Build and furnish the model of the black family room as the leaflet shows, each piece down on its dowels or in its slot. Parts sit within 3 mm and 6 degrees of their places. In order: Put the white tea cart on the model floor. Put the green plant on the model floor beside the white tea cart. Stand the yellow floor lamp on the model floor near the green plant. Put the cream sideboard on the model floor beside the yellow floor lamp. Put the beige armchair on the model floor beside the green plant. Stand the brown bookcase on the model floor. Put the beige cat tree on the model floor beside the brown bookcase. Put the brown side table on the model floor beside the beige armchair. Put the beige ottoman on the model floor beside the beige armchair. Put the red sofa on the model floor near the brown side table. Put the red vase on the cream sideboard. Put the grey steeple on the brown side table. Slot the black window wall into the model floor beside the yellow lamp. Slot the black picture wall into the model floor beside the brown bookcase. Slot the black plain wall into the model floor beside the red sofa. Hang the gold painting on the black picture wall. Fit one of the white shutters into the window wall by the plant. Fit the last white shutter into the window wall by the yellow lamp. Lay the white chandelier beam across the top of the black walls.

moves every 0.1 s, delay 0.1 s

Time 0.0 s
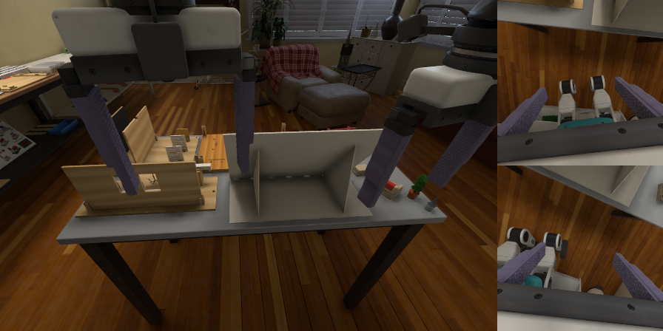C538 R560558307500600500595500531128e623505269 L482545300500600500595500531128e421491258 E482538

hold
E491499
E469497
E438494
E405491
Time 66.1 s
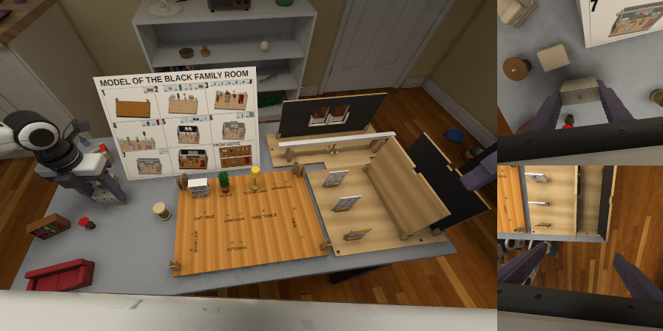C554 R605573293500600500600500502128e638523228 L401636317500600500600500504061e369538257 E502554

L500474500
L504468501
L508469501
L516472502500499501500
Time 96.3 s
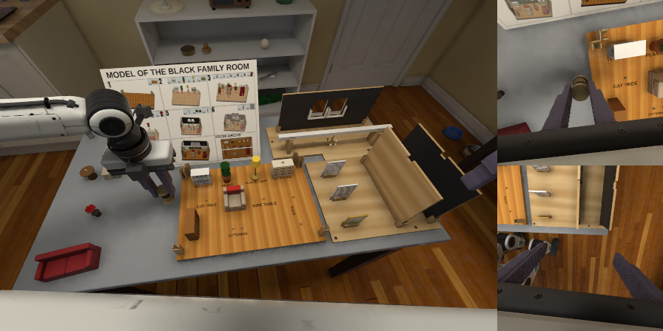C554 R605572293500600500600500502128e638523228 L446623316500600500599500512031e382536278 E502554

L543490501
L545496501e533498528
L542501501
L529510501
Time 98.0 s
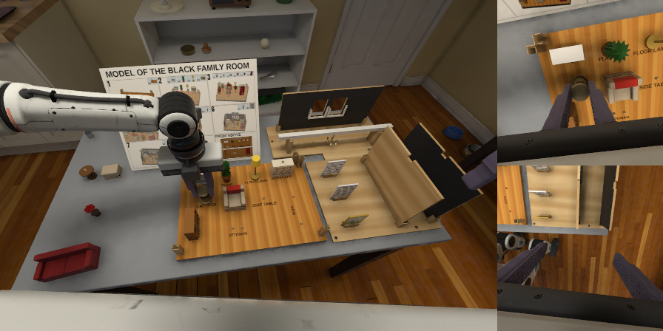C554 R605572293500600500600500502128e638522228 L470627316499600499599501512031e402539294 E502554

hold
hold
L500500500500500500510
hold
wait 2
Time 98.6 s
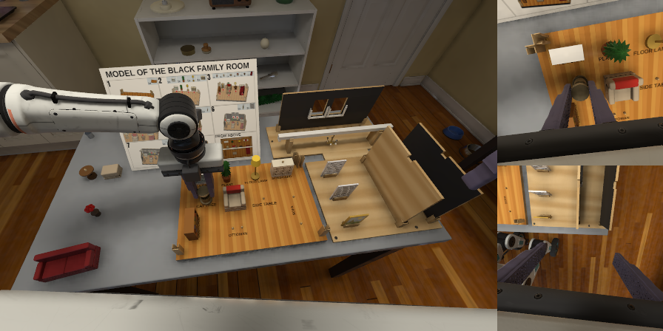C554 R605572293500600500600500502128e638522228 L470627316499600499599501512041e402539294 E502554

L500493500
L500481500
L498472500
L494470501
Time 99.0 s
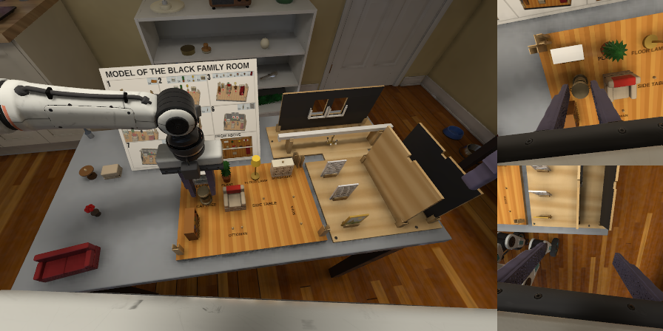C554 R605572293500600500600500502128e638522228 L470623316500600499599501512041e401537294 E502554

L486474504500497500500e487485492
L475482506500494500500e481488487
L464492509500491500514e475494482
L455500511499488500500e471499477
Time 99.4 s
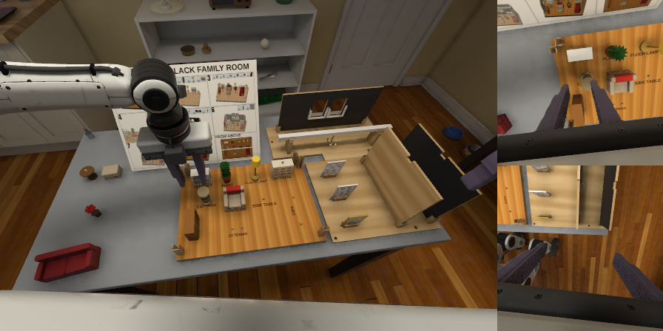C554 R605572293500600500600500502128e638522228 L464612318500600500599500516041e395532290 E502554

L449504513500484500500
L445506513500482500500
L443506514500480500500
L442507515500479501500
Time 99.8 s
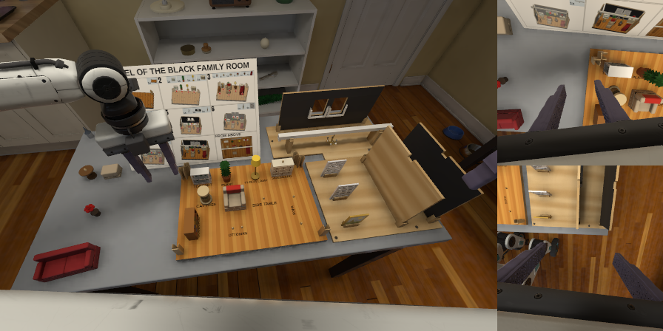C554 R605571293500600500600500502128e638522228 L442613323501600500592500538055e383532279 E502554

L442506515500478501500e484501478
L442506514500478501500e486500480
L442506514501478501500e489501483
L442507514500479501500e492502487
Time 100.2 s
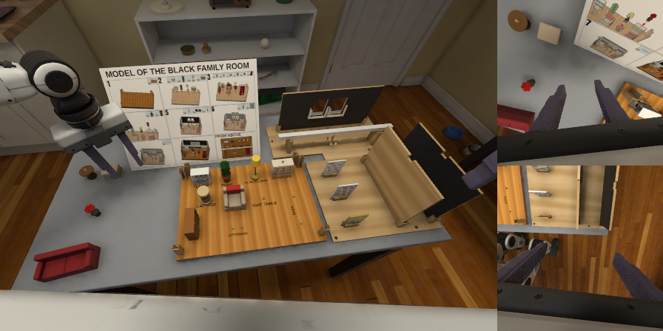C554 R605572293500600500600500503128e638522228 L413616330501600499572500569055e374534267 E502554

L443506514500481500500e495502492
L445506514501482500500
L449507513501485501500
L455508511500488501500
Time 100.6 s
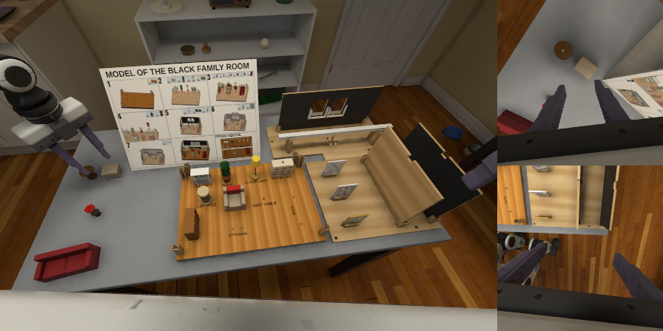C554 R605572293500600500600500502128e638522228 L391619335501600500552500586055e372535264 E502554

L468512508500492501500
L482518505
L493517503501499501500
L498509501
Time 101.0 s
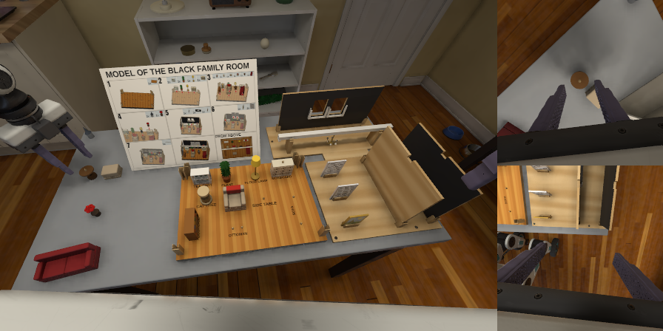C554 R605572293500600500600500502128e638522228 L376624339501600499540500592055e374537266 E502554

hold
hold
hold
L501511500
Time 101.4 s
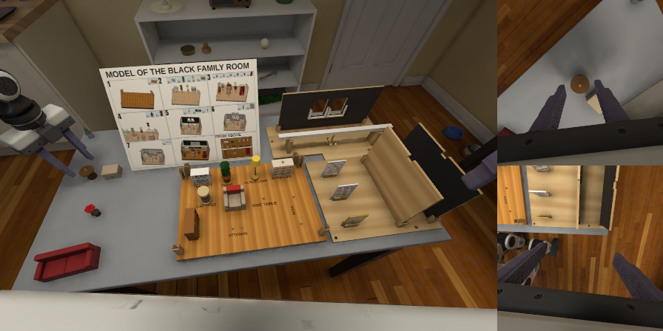C554 R605572293500600500600500502128e638522228 L376627339500600500540500592055e374538267 E502554

L501521499
L500523499
L500518500
L501510500
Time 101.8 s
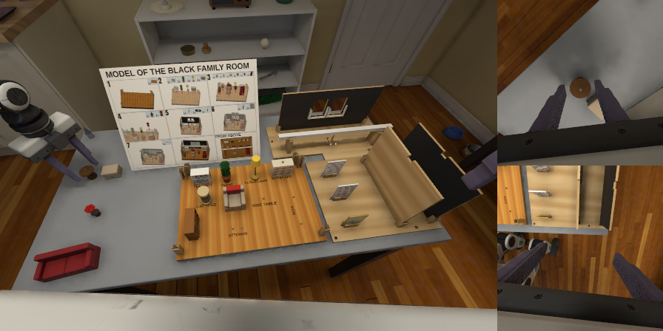C554 R605572293500600500600500502128e638522228 L376635338500600500540500592055e375542268 E502554

L500503500500500501500
hold
L500500500500500500480
hold
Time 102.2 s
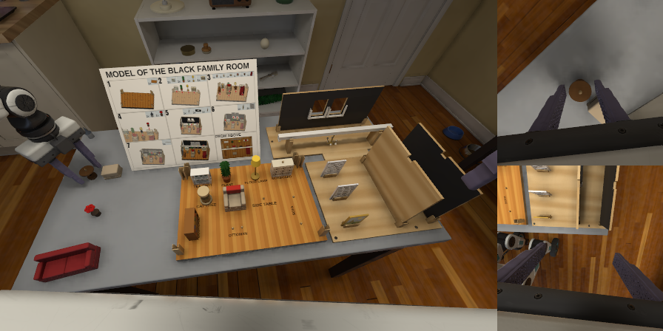C554 R605572293500600500600500502128e638522228 L376636339499600500540500592055e375542268 E502554

hold
hold
hold
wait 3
L500486500e498491499
